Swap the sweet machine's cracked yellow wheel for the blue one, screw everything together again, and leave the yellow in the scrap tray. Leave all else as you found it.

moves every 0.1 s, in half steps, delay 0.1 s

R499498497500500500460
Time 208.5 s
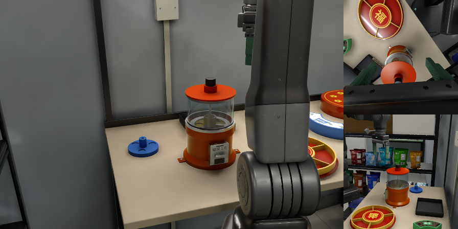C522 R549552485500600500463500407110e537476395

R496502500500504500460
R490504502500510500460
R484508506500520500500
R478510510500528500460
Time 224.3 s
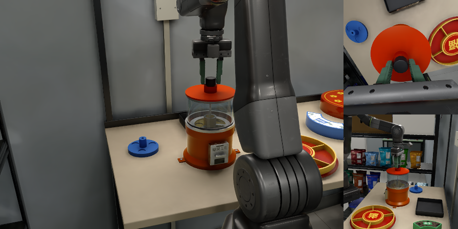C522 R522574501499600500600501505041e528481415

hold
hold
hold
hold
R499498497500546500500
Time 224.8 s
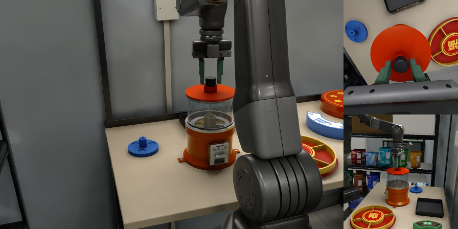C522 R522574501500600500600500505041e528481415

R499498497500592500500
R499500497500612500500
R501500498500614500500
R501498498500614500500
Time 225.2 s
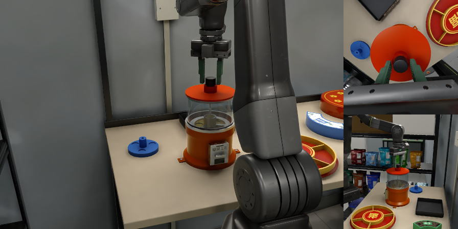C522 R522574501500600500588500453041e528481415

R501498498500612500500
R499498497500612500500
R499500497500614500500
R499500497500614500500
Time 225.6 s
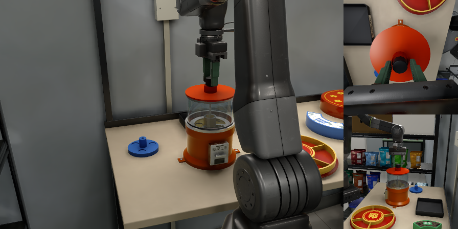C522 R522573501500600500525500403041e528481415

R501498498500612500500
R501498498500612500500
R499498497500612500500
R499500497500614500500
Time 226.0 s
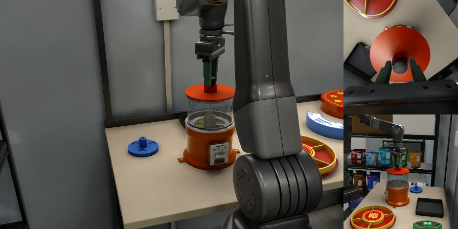C522 R522573501500600500445500417041e528481415

R499500497500614500500
R501498498500612500500
R501498498500612500500
R501498498500614500500
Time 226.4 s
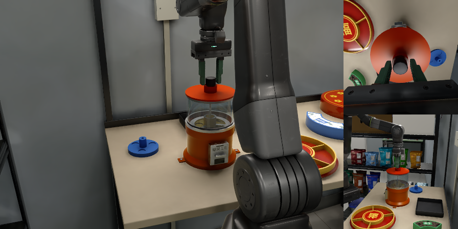C522 R522574501500600500401500485041e528481415

R499500497500614500500
R499500497500612500500
R499498497500612500500
R501498498500614500500
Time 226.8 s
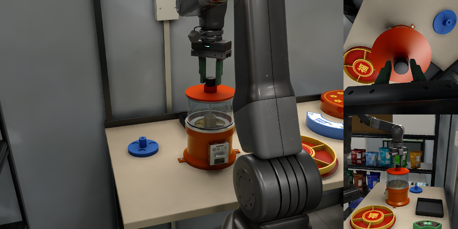C522 R522574501500600500423500564041e528481415

R500498500500614500500
R499500497500612500500
R499500497500612500500
R499498497500612500500
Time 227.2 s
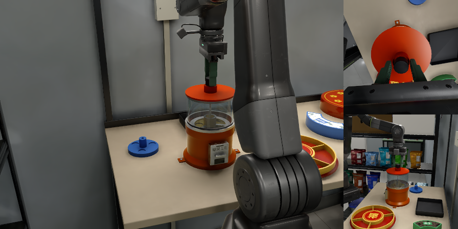C522 R522574501500600499496501600041e528481415

R501498498500614500500
R501500498501614498500
R501500498501606498460
R499498497500568500500
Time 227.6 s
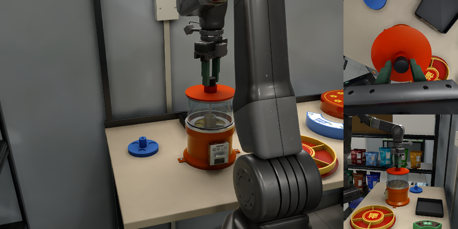C522 R522574501500600499571500570041e528481415

R499498497500526500500
hold
hold
hold
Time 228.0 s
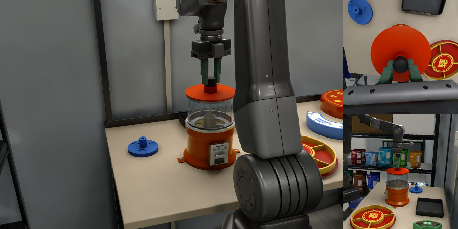C522 R522574501500600499589500545030e528481415

hold
R499498497500454500500
R499498497502406501500
R497498496502386501500
R497498496500386500500
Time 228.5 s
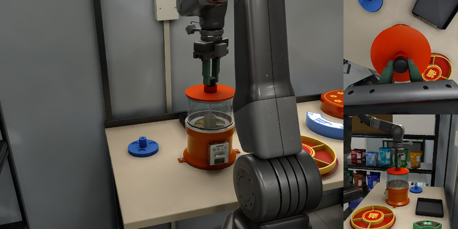C522 R522574501500600500562500578030e528481415

R497498496500386500500
R497498496500386500500
R498498495500386500500
R498498495499384502500
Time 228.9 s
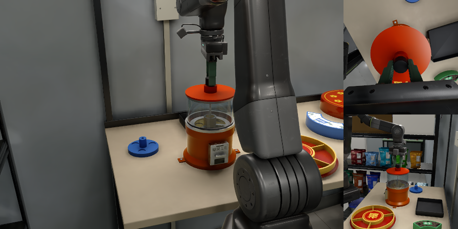C522 R522573502500600500484500599030e528481415

R498498495499384502500
R496498494500386500500
R496498494499386502500
R497498492499386502500
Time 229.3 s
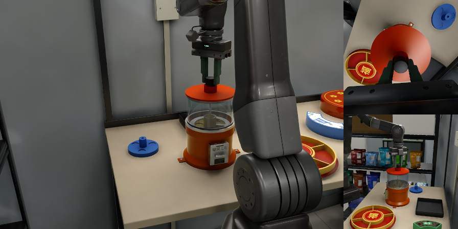C522 R522573502500600500411500545030e528481415

R499498493499384502500
R499498493499384502500
R499498493500386500500
R499498493498386499500
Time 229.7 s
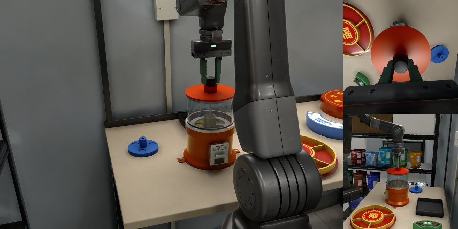C522 R522573502500600501407500464030e528481415

R499498493498386499500
R501498494498386499500
R501498494498384499500
R501498494498384499500
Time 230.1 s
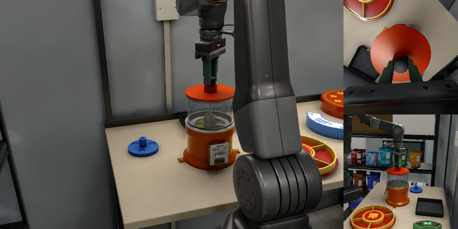C522 R522573502500600500464500407030e528481415

R501498494500386500500
R501498494500386500500
R501498494498386499500
R500498496500386500500
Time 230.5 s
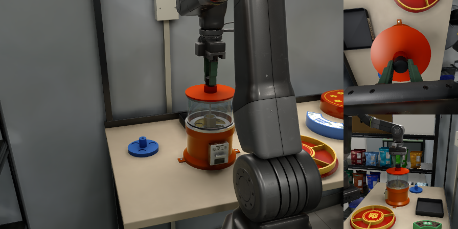C522 R522573501500600500536500407030e528481415

R500498496500384500500
R502498496500384500500
R500498496500386500500
R500498496500394500510
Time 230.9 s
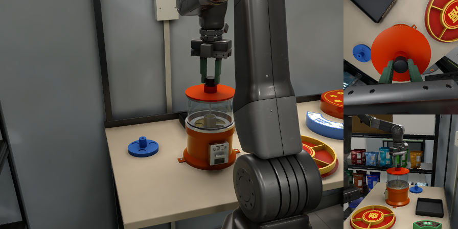C522 R522573501500600500593500464030e528481415

R499498497500432500500
R499498497500472500500
hold
R501500498
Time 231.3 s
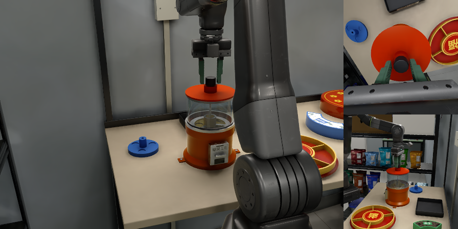C522 R522573501500600500600500505040e528481415

hold
hold
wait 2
R499498497500546500500
R499498497501592498500
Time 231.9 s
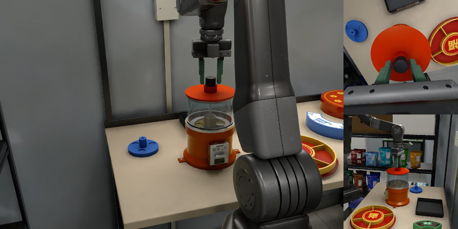C522 R522573501500600500600500501040e528481415

R501498498501612498500
R501500498500614500500
R501500498500614500500
R499498497500612500500
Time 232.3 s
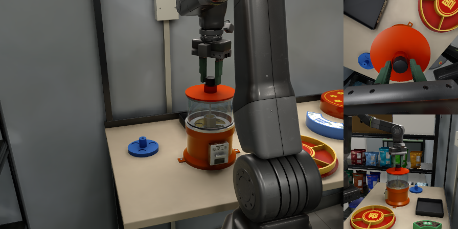C522 R522573501500600500569500428040e528481415

R499498497500612500500
R499498497500612500500
R501500498500614500500
R501498498500614500500
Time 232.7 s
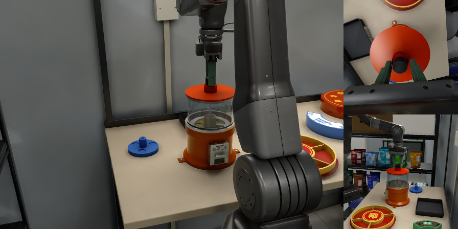C522 R522573501500600500494500400040e528481415

R499498497500612500500
R499498497500612500500
R499500497500614500500
R501500498500614500500
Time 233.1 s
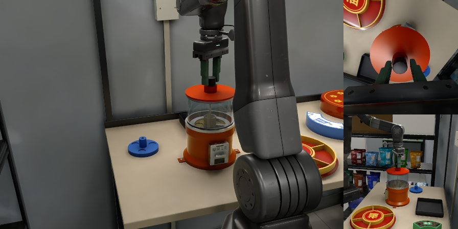C522 R522573501500600500422500438040e528481415

R501498498500612500500
R501498498500612500500
R499498497500614500500
R499500497500614500500
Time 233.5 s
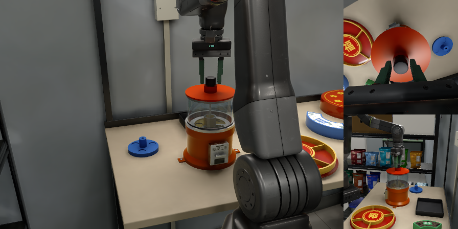C522 R522573501500600500401500517040e528481415

R499500497500612500500
R501498498500612500500
R501498498500612500500
R499498497500614500500
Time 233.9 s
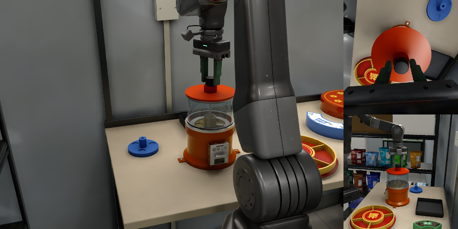C522 R522573501500600500455500589040e528481415

R499500497500614500500
R499498497500612500500
R501498498500612500500
R501498498500614500500
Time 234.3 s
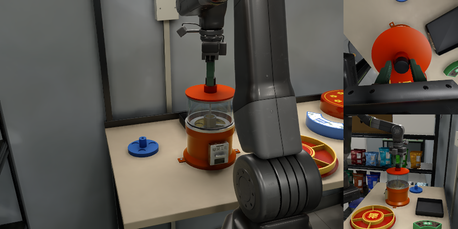C522 R522573501500600500526500597040e528481415

R499500497500614500500
R499500497500606500460
R499498497501568498500
R501498498501526498500
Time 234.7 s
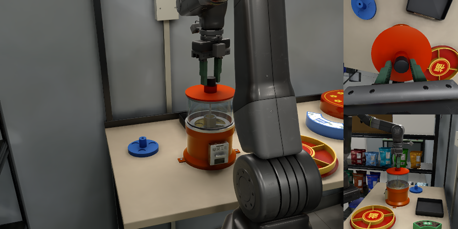C522 R522573501500600500587500550037e528481415

hold
hold
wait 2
R499498497500454500500
R499498497500406500500
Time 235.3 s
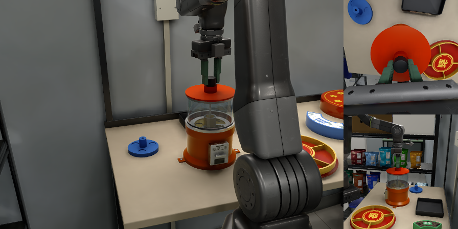C522 R522573501500600500589500545030e528481415

R497498496500386500500
R497498496500386500500
R497498496499386502500
R497498496499386502500
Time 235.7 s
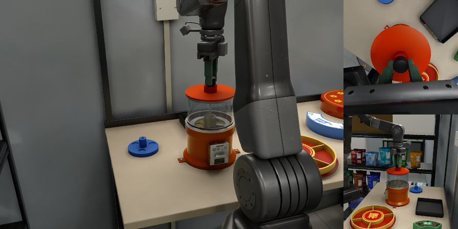C522 R523573501500600500535500594030e528481415

R497498496500386500500
R496498494499386502500
R496498494499384502500
R496498494500384500500
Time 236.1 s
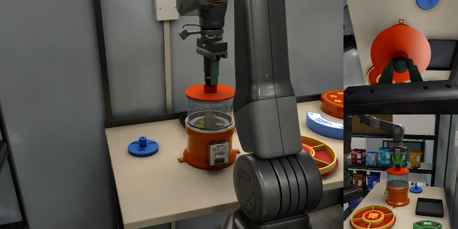C522 R522573502500600500454500589030e528481415

R496498494499386502500
R497498492497386501500
R497498492498386499500
R499498493498386499500
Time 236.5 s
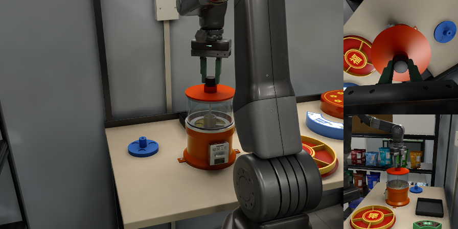C522 R522573502500600500403500526030e528481415

R499498493498386499500
R499498493498384499500
R499498493498384499500
R501498494498386499500
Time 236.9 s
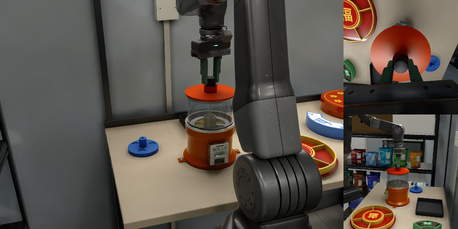C522 R522573502500600500416500445030e528481415

R501498494498386499500
R501498494500386500500
R501498494500386500500
R501498494500386500500
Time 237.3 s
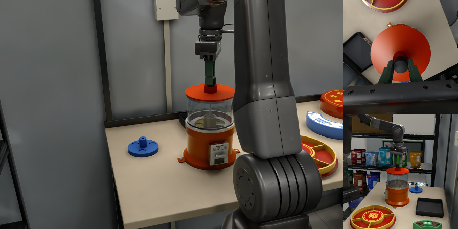C522 R522573502500600500484500401030e528481415

R503498495500386500500
R502496496500386500500
R502496496500384500500
R502496496500384500500
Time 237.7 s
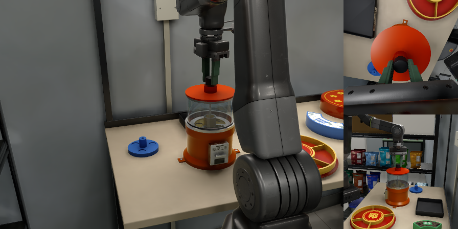C522 R522573501500600500563500422030e528481415

R502494496500388500500
R499494497500396500500
R499494497500432500500
R499494497500472500500
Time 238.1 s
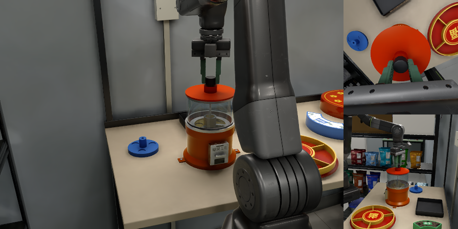C522 R522573501500600500600500493030e528481415

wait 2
R499496497500500500510
R499498497
hold
R499498497500508500500
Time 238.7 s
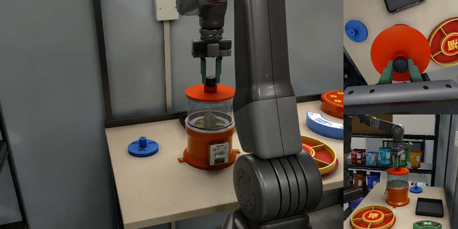C522 R522573501500600500600500505030e528481415

R499498497500546500500
R501500498500588500500
R501500498500610500500
R501500498500614500500
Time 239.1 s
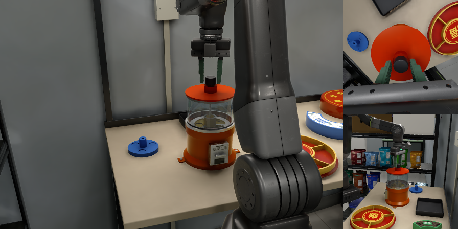C522 R522573501500600500593500463040e528481415

R499500497500612500500
R499498497500612500500
R499498497501614498500
R501498498501614498500
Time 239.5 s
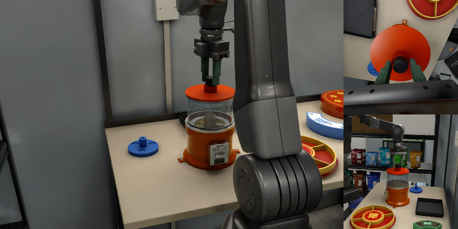C522 R522573501500600500544500410040e528481415

R501500498500612500500
R501498498500612500500
R499498497500614500500
R499498497500614500500
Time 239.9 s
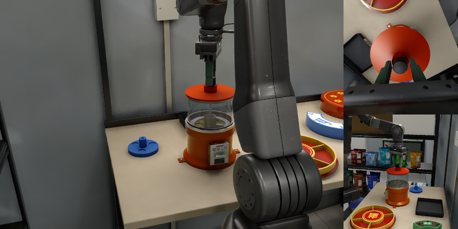C522 R522573501500600500453500412040e528481415

R499500497500612500500
R501500498500612500500
R501500498500612500500
R499498497500614500500
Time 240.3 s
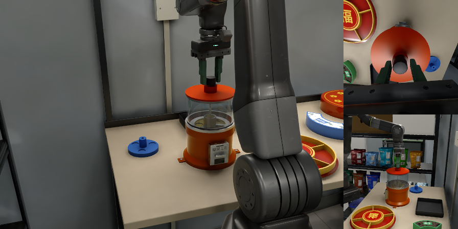C522 R522573501500600500403500475040e528481415

R499498497500614500500
R499498497500612500500
R501498498500612500500
R501498498500614500500
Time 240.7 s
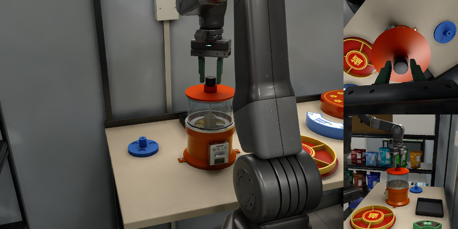C522 R522573501500600500411500546040e528481415

R499500497500614500500
R499500497500612500500
R499500497500612500500
R501498498501614498500
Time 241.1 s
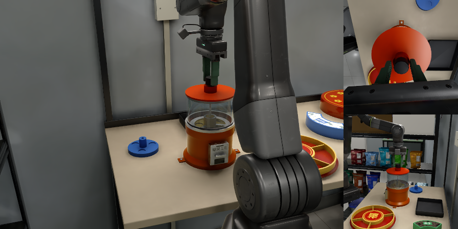C522 R522573501500600499475501597040e528481415

R501498498501614498500
R499498497500612500500
R499498497502612501500
R501498498500606500460
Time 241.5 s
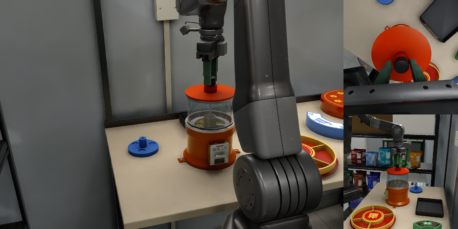C522 R522573501500600499555500584040e528481415

R501500498500568500500
R501500498500526500500
hold
R499498497
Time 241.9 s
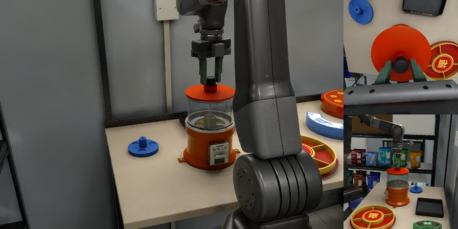C522 R522573501500600500589500546040e528481415

hold
hold
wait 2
R499498497500454500500
R499498497500408500500
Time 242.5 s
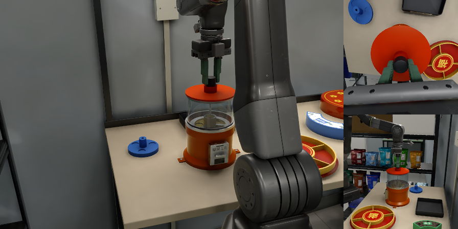C522 R522573501500600500587500549030e528481415

R497498496500388500500
R497498496500386500500
R497498496500386500500
R497498496500386500500
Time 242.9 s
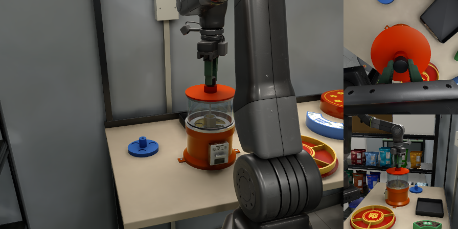C522 R522573501500600500535500594030e528481415

R497498496500384500500
R496498494500384500500
R496498494499386502500
R496498494499386502500
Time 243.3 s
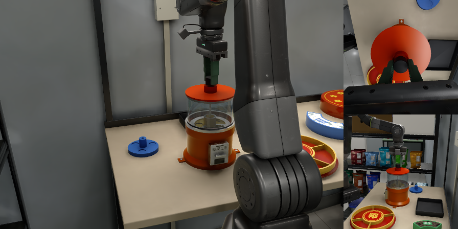C522 R522573502501600500454500589030e528481415

R496498494499384502500
R497498492499384502500
R497498492499386502500
R499498493499386502500
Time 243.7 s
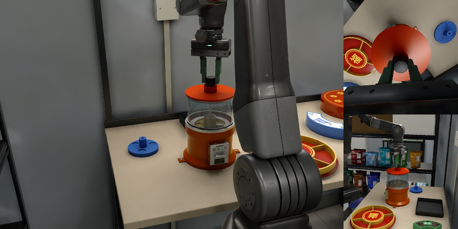C522 R522573502501600500403500525030e528481415

R499498493499386502500
R499498493497386501500
R499498493497386501500
R501498494500386500500
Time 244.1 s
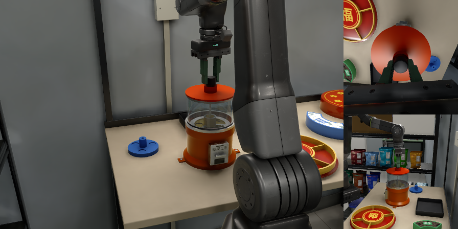C522 R522573502500600500422500437030e528481415

R501498494500386500500
R501498494498384499500
R501498494498384499500
R501498494500386500500
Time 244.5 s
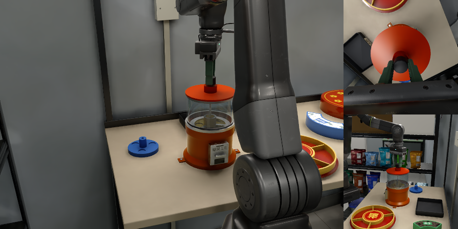C522 R522573501500600500485500401030e528481415

R502498496500386500500
R502498496498386499500
R502496496498386499500
R502496496500386500500
